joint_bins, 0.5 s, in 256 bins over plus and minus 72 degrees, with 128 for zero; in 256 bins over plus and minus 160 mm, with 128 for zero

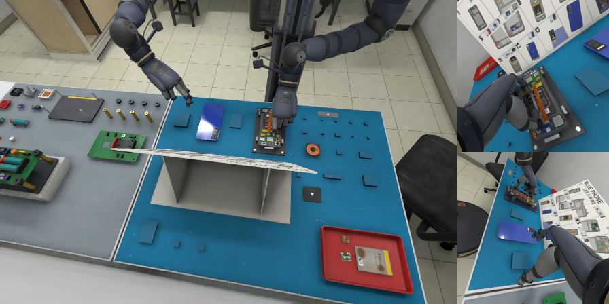R joints -17 53 2 107 85 -69 -68, 352 -332 113, 0 1 -100, 29 96 1, 94, tips 15 -8 124, 24 101 126, 6 102 125, -10 40 66, -21 39 60. L joints -12 8 -50 108 -34 -71 62, 324 2 27, 1 -7 -100, -99 -12 -1, 25, tips 17 -19 107, 16 -74 108, 6 -44 74, -10 -41 66, -21 -39 59. Torso joints 843. Base. Camera 803 6 649, -46 -18 -87, -27 96 -5

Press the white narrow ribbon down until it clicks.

129 128 127 127 128 127 128 251 128 128 128 128 128 128 128 128 128 128 128 128 128 128 128 129 127 129 122 128 132 130 66 128 128 128 128 128 128 128 128 128 128 128 128 128 128 128 128 128 128 128
